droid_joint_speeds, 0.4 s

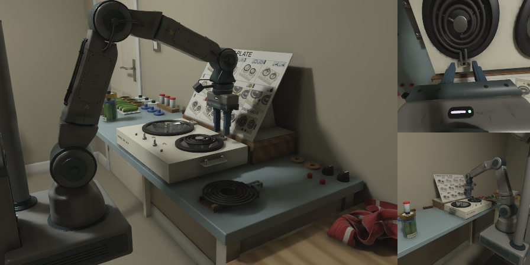R joints 8 13 5 100 -2 66 -5, 518 -38 100, 0 -1 -100, -3 100 -1, 40. Torso joints 380. Base. Camera -83 -899 412, 49 82 -29, 86 -51 0

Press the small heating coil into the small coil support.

[0.02, -0.21, -0.01, 0.23, 0.02, -0.02, -0.03, 0.64, 0.000, 0.000, 0.000, 0.000]
